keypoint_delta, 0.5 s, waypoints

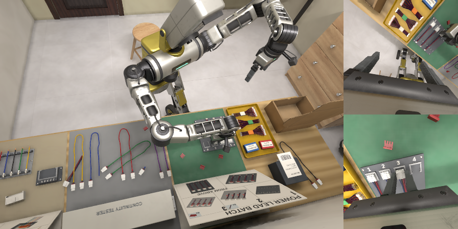R 297 875 319, 0 100 0, -98 0 -21, 23. L 434 609 554, 0 100 0, -79 0 -61, 110. Base. Camera 914, 7 88 47, 100 -8 0

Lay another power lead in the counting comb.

R500510498478500495523500504
